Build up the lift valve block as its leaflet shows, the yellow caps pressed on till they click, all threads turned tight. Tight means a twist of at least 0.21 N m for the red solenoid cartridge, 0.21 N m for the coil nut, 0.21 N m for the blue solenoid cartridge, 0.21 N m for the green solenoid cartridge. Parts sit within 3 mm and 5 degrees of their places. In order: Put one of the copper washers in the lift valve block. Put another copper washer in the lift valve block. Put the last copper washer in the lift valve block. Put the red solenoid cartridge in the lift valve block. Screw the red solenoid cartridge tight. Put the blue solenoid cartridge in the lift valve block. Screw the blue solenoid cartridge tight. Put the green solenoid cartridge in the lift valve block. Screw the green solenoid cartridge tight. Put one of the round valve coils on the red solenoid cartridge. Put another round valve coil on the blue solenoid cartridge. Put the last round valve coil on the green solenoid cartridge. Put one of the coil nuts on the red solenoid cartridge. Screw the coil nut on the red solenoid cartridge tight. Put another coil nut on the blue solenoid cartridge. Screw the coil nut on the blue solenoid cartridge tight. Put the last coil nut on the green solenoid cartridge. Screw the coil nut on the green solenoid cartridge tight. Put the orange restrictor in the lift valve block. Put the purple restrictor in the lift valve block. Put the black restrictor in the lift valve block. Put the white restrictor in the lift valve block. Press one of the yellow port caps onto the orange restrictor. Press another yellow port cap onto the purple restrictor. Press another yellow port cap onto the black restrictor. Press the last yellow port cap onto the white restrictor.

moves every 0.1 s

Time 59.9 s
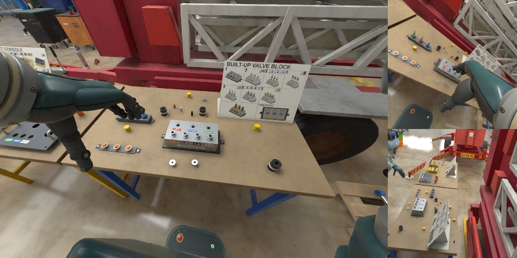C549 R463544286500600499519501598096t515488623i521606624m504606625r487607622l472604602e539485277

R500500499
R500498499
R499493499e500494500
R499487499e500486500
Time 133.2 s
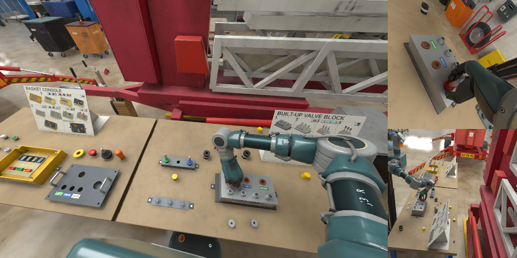C549 R546650305501600500551499414028t515524624i524567626m506567626r490540566l479539560e593570289

R499500500501508499500t500501500i500495500m500496500e502498499
R500500500501540500500t501506499i499496499m500497499
R500500500500552500500t502517495i498492497m500493496r500500497l500500498
R499500500500554500500t504527491i498488496m499489495l501500497
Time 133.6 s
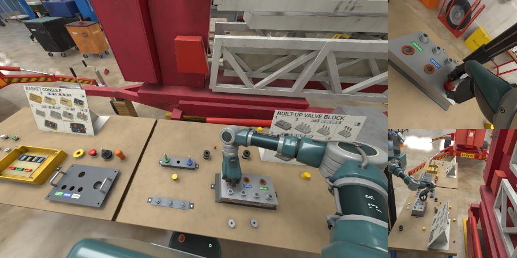C549 R546650306502600499498499400023t513527624i523564625m506564625r490540564l478539558e597571285

R499500500500555500500t505527491i498488496m499489495r500500497e527504471
R499499499501555501500t505527491i498486496m499488496r500500497l501501497
R500499499501555501500r500500497e530499463
R500500499500555501500r500500497l500500498
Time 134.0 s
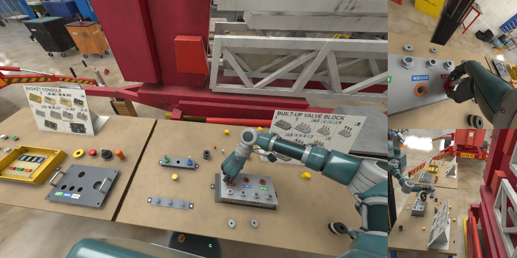C549 R545650306501600498426500432021t513528624i524564626m505563625r490540560l479540555e608572272

R499500499500555501500t505522493i498489496m501492497r500500497l500500498
R499500499501555500500t504518495i499490497m501494498l500500498e525494456
R500500499501555500500t504515496i499492497m501495498r500501498l500501498
R500500499500551501500t503512497i499493498m500496498l500501498
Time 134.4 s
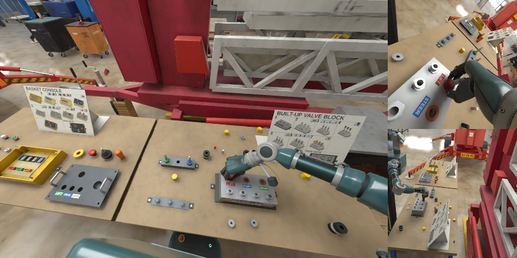C549 R546650307500600498400500506022t514528624i525565625m506564625r490541558l479541552e618571256

R500500499500543501500t503511497i498494498r500501498
R499500498501536501500t503512497i498492498r499501499l500501499
R498499498501526501500t502508498i499494499m500496499r500501500
R498499499501501500500t500502500i500498500m500499500r500500501
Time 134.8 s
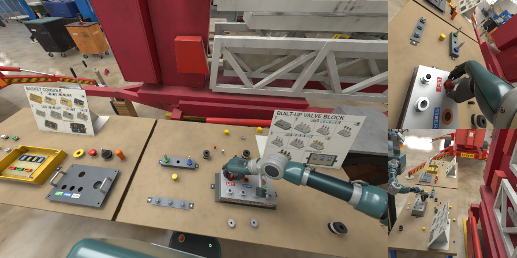C549 R546650307499600499412500548023t514528624i524566626m506565625r490542557l478542551e622569247

R498500499500479499500t500499500i501500500m500501500l500499501
R498500499500468499500t500499500i500501500m500501500
R498500498500459500500t500498500i500502500m500502500
R498499498500451500500t500497500i500502500m500503500
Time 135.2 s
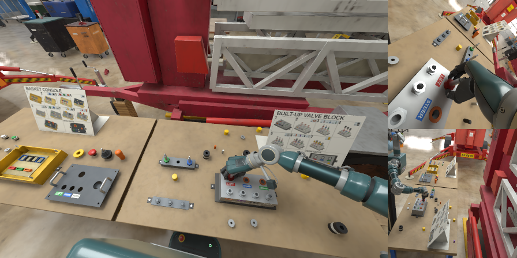C549 R546651306500600498400500497027t514525624i525568626m506567625r490541557l478541552e619570253

R498499498500447500500t500494500i500506499m501507500r500500502l501500502
R498499499500446499500t500496500i499505499m501507499r500500504
R498499499500446499500m500504500r500499503l501499505e474504542
R498500500500446499500r500500502l500499504
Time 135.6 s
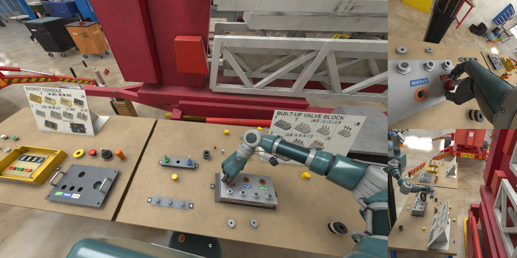C549 R545650306500600498432499426038t514521624i524573625m506574625r490541561l479540556e610574269

R499500499500445498500t501500500r500500502l500499504e472497538
R499500499501445498500m500499500r500500502
R500500499501446498500r500500502
R500500499500446499500t500502500i500499500m500498500r500499503l500500501e476494525
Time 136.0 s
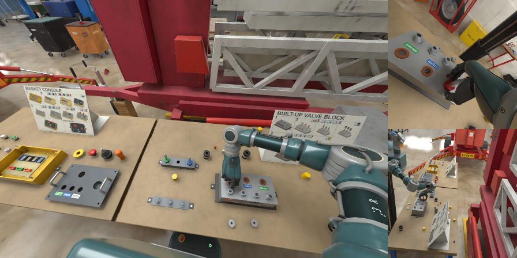C549 R546650305501600499506499400037t515521624i524573625m506573625r490541564l479539559e599573283

R500500500501446499500t500504500i500493500m500495500
R499500500501449498500i500491500
R499500499501466498500t500504500i500496500m500495500
Rt500503500i500497500m500495500
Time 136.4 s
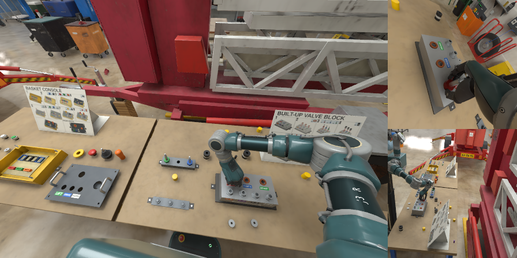C549 R546650306502600501562500421027t515525624i524567625m506567625r490540566l478539559e592571290

Rt500500501i500501500
R500500500500500500500t500508498i499495499m500497498
Rt502519494i499491497m500493496r500500497l501500497
Rt503528490i498487496m500489495
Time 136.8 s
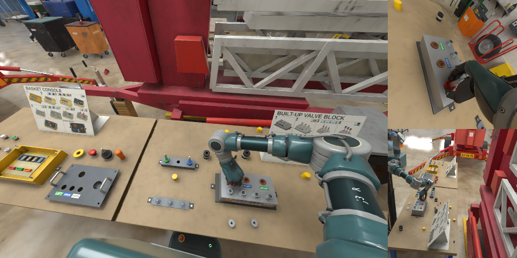C549 R546650306501600501562500422023t515527624i524565625m506565624r491540564l479539558e592570290

R499499499500502499500t503526491r500500497
R499499499500520500500t503526491i498486496m499488496r500500497l501500498e505501496
R499499499501541500500l500500498
R499499499501552501500r500500497l500500498
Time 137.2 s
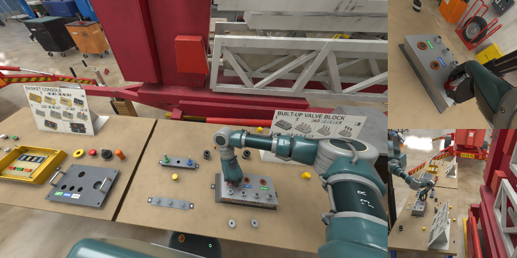C549 R546650306503600500527500404022t514527624i524564625m505565625r491540561l479539555e594571288

R499499499500554501500r500500497l500500498e522506478
R499499500500554501500
R499499500500554501500t506523493i498489497m501491497r499501498l500501498
R499499499501555501500t506521494i498490497m501492497e529501465
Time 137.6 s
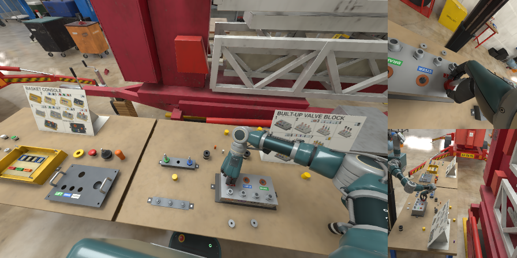C549 R546650306502600499449500414022t513528624i524564625m506564625r490540558l479540552e604574277

R499499499501555501500t506519494m500493497
R500499499500554501500t505517495i498491497m500494497r500501499l500501499
R500499499500554501500t505515496m500495498e525495458
R500499499501554501500r500502499l500501499
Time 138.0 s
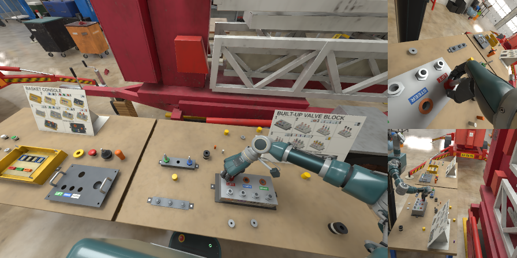C549 R546651306500600498403500477022t514528624i524565625m506565625r490541557l478541551e615573261

R499499499501553501500t505518495i498489497m500493498
R499499499501547501500t505521493i498488496m500491496
R499499499501540500500t505522493i498487496
R498499499500534500500t504518495i498488497m500492497
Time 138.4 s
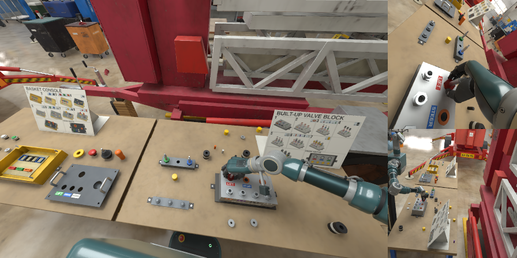C549 R546651307500600498409500541022t515528624i524565625m506564624r490542556l478542551e621570248

R498499499500512501500t501508498i499495499m500497499
R498499498501485500500t499500500i500501500m500501500
R498499499501470499500t500499500i500501500m500502500
R498499499500461499500t500498500i500501500m500502500
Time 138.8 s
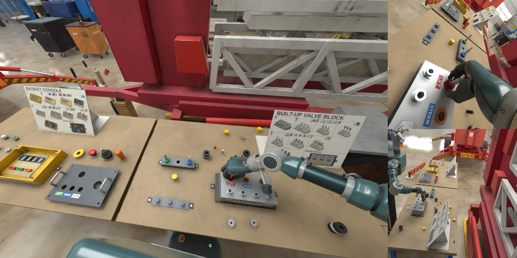C549 R546651307500600499402500520026t515527624i524568626m505566625r490542556l478542551e621570249

R498500498500453500500t500498500i500502500m500502500
R498500498500447500500t500496500i500504500m500504500
R498499499500446499500t500495500i500505499m501506500r500498503l500499501
R498499500500446499500m501504500r500498506l501498505
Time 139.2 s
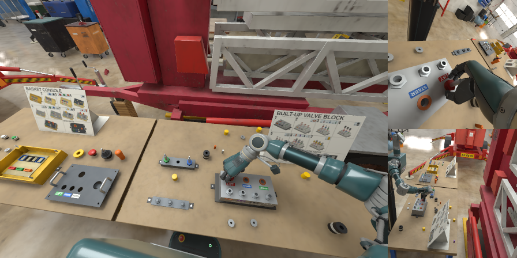C549 R545651306500600499416500446035t514522624i524572625m506572625r490541558l478541552e613575263

R498499499500446499500i500501500r500498505l500499504e473502541
R499500499500446499500l500499503
R499500499501446498500r500500502l500500502
R499500499501446498500r500500502e473495532
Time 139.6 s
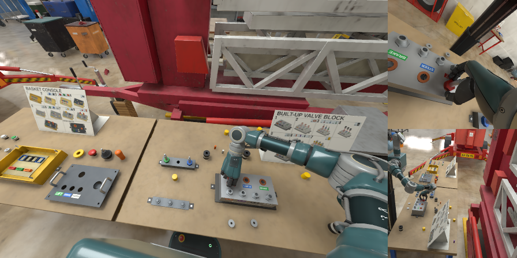C549 R545651306501600500480500402037t514521624i524573626m506573625r490540563l478540556e602575279

R500500499500446498500i500499500r500500504l501499504
R500500500500446498500t501504500i500494500m500496500
R499500499501446498500e481488520
R499500500501473499500t500504500i500494500m500496500e488483515
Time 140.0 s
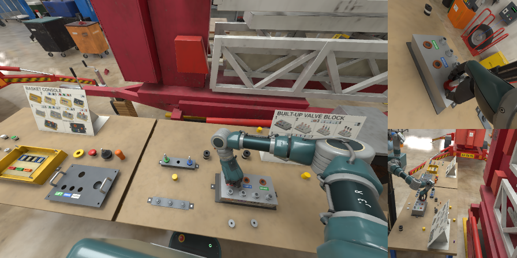C549 R546650305501600500553500415029t515524624i524567626m506569625r490540566l479539560e593572289

R499500500501516499500t500503500i500496500m500496500
R500500500500545500500t500503500i500499499m500496500e515503487
R500500500500554501500t500504500i500499499m500496500
R499500500500555501500t501506499i499496499m500499499l500501499
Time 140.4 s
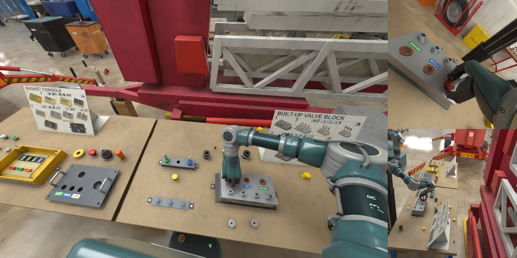C549 R546650306502600499493500400026t514525624i524566625m506565625r490540566l479539560e597571285

R499500499500554500500t503516496i498490498m500494497r500500497l500501498
R500500499500554500500t504526491i498485496m499490495l501500497
R499500499501555501500t505527491m499490496r500500497l501500497
R499499499501555501500t505527490i498484495m500489496r500500497e528499459
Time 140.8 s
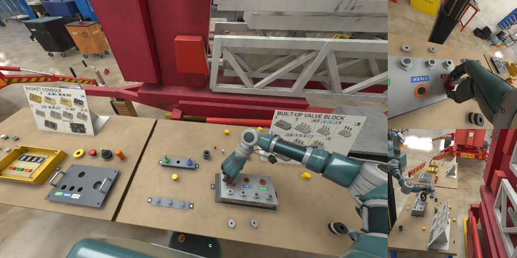C549 R545651306501600499423500436022t513527624i524564625m506563624r490540563l479539556e609574271

R499499499500554501500r500500497l500500498
R499500499500554501500t506526491r500500497l500500498
R500500499501554500500t506524492i497486495m499491497r500500497l500501498e521491459
R500499498501550500500t505521493i497487496m499493497r500501497l500501498
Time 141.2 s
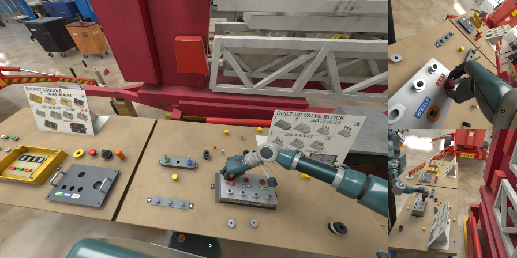C549 R546651307500600498400501509022t513528624i524564625m506564624r490540559l479540554e619571255

R499500499501542501500t505518495i498489497m499494498l500501498
R499500499501537501500t505515496i498490497m500495498r500501498l500501498
Rt503508498i499495498m500497499r500500499l500500499e504502485
R498499499501493500500t501500500i499500500m500499500r500499501l500499501
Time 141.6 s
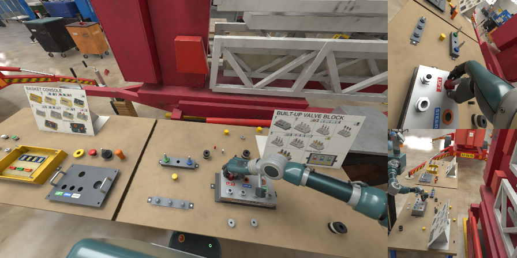C548 R546651307499600499411500546023t511527624i525565625m506565624r490541557l478541552e622570246

R498499500500473499500t502499500i499501500m500501500l500500501
R498499499500469500500t501499500i500501500m500501500r500500501l500500501
R498499499500474500500t500498500i500502500m500502500
R498499498500480500500t500497500i500503500m500503500
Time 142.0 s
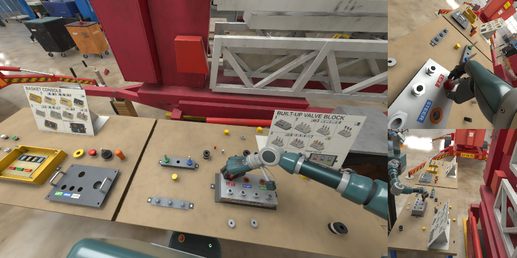C549 R545650306499600499400500507027t513525624i525567626m506566625r491540558l478540553e620571252

R498500498500482500500t501495500i500507500m500508500r500500502l500500502
R499500499500482500500i499505499m501508500
R499500500500482499500t502498501i499503500m501505501r499501504l501498503
R498500499500477499500m500500501r500500504l501498503
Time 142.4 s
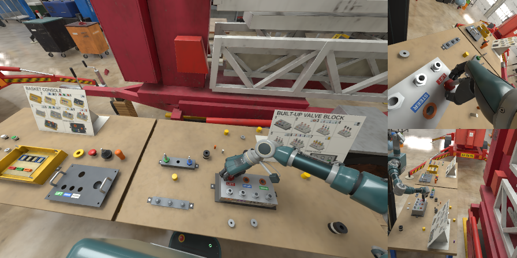C549 R545651306500600499402500480038t514521624i524573625m506574625r490540562l479539556e617573257

R498500499500463499500t501500500r500500504l501499503e485503529
R498499499500452499500m500499500
R498499500500447499500r500500502l500500502
R499500499500446499500e473500538
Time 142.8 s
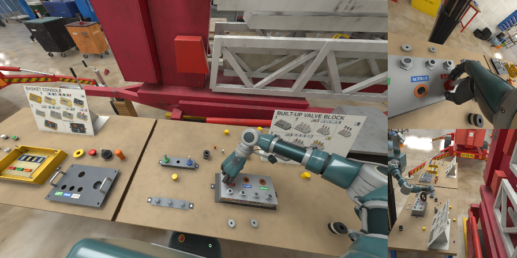C549 R545651306500600499439499421037t515521624i523573626m506573626r490540565l479538559e609575271

R499499498500446498500
R500499498500446498500
R500500498500446498500l500501500e473496529
R499500499500446498500t500504500i500495500m500495500
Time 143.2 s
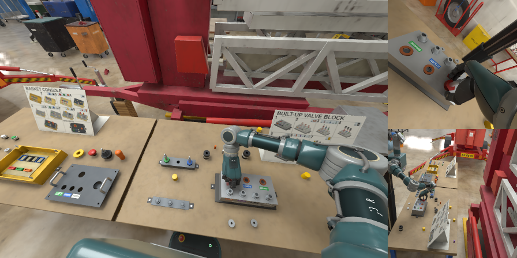C549 R546651306501600500514500401037t515521624i523573626m506573626r490540566l479539559e598574284

R499500499500446499500i500494500e479491521
R499500500500454499500t500504500i500494500m500494500
R500499500501475499500t500504501i500495500m500495500
hold
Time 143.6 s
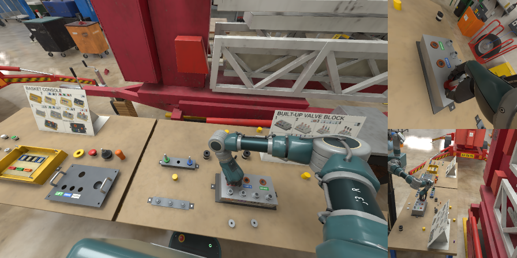C549 R546651306501600501562500422027t515525625i524567626m506566626r490540566l479539559e592571290

Rt500502499i500497499m500498499
R499500500500500499500t501513496i499493498m500494497r500500499l500500499
Rt502522493i499489497m499490496r500500497l501500497
R498500499500504500500t504531489i498484495m499486494
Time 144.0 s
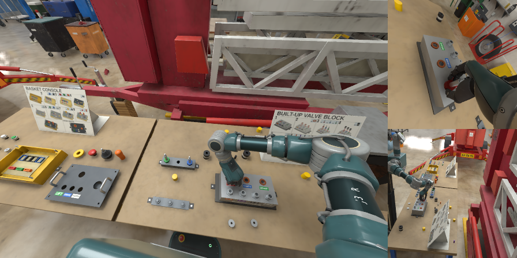C549 R546651306502600501562499421024t515527624i524565626m506565625r490540564l479539557e591571290

R499499499500515500500t504533487i498482494m499484493r500500497l501501497
R499499499500523500500t505534486i497481493m499483492r500500497
R498500499500527500500l500500498
R498499499500527500500i497483494r500500497l500500498
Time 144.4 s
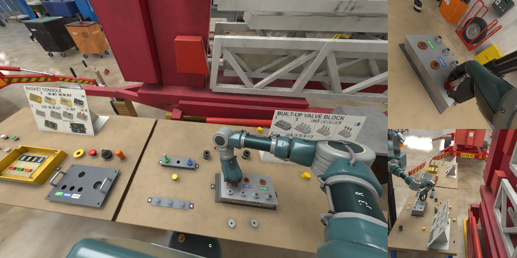C549 R546651306503600500532499405020t511529623i524564625m505563624r491540560l479540555e594573288

R499499499501527501500t509533487i497482494m501485494l500500498e512500490
R500499499501527501500r500501497l500501498
R500499499500527500500t512532486i496483493l500501498
R500499500500525500500t515532486
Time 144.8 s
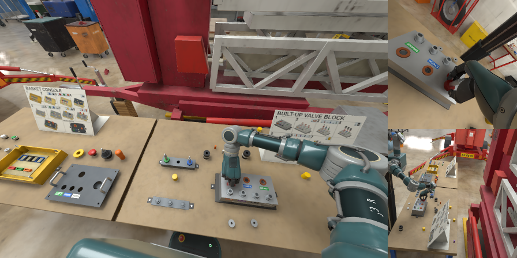C549 R546651306502600499494499400018t506530623i525562625m507563624r491541557l479541552e598574284

R499499500501518500500t517532486r499501499l500501499
R499499499501512500500
R499500499500500500500t519532486r499501499
hold
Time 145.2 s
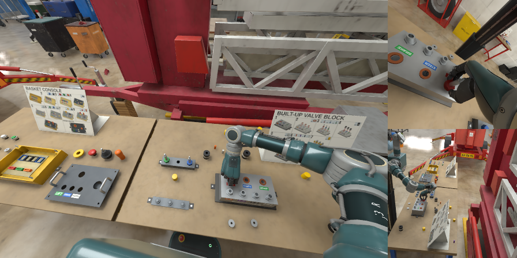C549 R545651306502600499485499401018t507530623i525562625m507563625r490542556l478542551e600575281

R499499499t520533486i495483493r500502499
hold
Rt521533485
Rt519532486
Rt511516496i498491497m499493497
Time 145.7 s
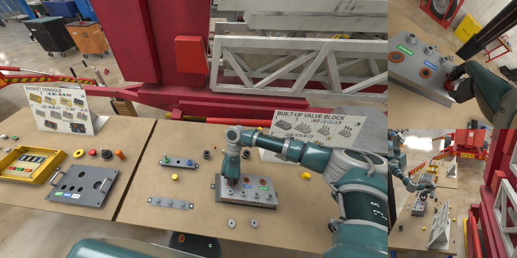C549 R545651306502600499485499401018t508530623i524563625m507563625r490543556l478542551e600575282

Rt499500500i501500500m500500501
R499498499t500499500i500501500m500501500
R499497500t501499500i500502500m500502500
R499492500t501499500i500502500m500502500
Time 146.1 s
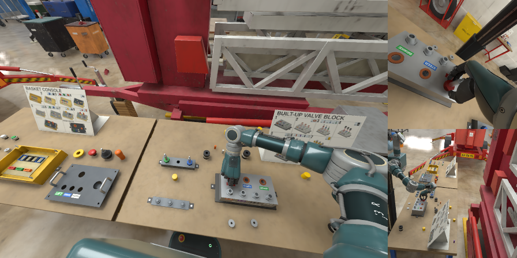C549 R545650306502600499485499401023t506527623i525565625m507565625r490543556l478542551e600574282

R499483499t501498500i500503500m500503500
R499469498t504491500i499509500m500510500r500500503l500500502
R498455498t506492501i499507500m500508500r500498506l501498505e508478499
R486457505500503500500t506495501r500496505l500499503
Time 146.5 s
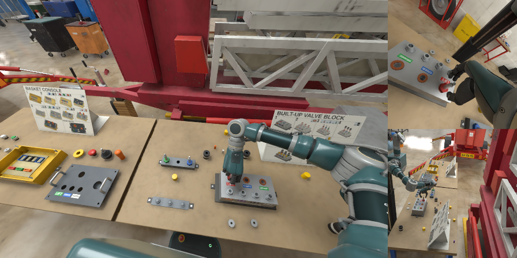C549 R545638306502600499484500401038t510520624i524573625m507573625r490542559l478541553e602569281

R467471515500507500500t504499501r500498505l501498505
R452486523500512500500r500501503l500499504
R446495526500515501500r500501503l501499503e467504527
R445501526500517501500t501501500r500500502l500500502e466505524
